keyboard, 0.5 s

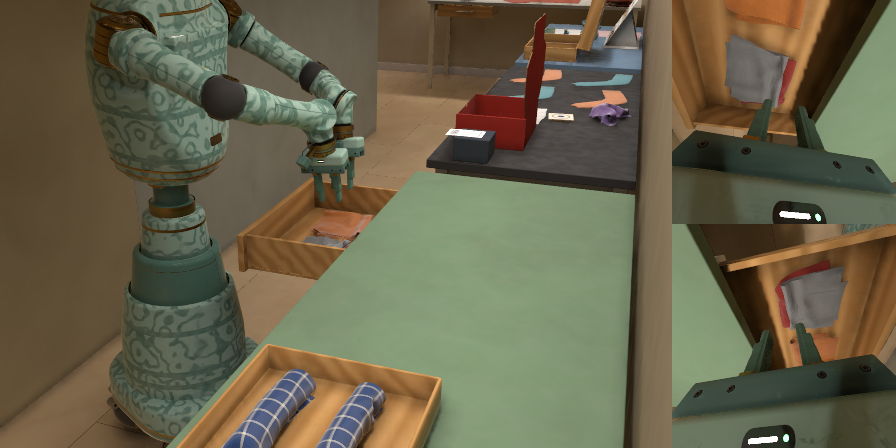R -17 645 1772, 14 98 12, -94 10 32, 33. L 14 644 1859, 3 98 -19, 94 -9 -34, 33. Base. Camera 1512, 0 38 93, 100 0 0

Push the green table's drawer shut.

R> a1 r25 L> a1 r24
